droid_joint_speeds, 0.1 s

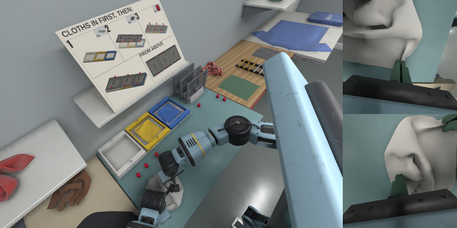R joints 102 -13 -96 55 83 -81 -96, 501 122 17, 0 0 -100, 26 97 0, 0. L joints 85 53 -77 112 70 -87 -44, 442 257 14, 0 1 -100, -98 21 0, 2. Torso joints 435. Base. Camera 281 257 821, 50 -42 -76, -72 -69 -9

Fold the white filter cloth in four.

[0.01, -0.01, 0.01, -0.02, 0.01, -0.01, -0.01, 1.00, 0.00, 0.00, 0.00, 0.00, 0.00, 0.00, 0.00, 0.99, 0.000, 0.000, 0.000, 0.00]
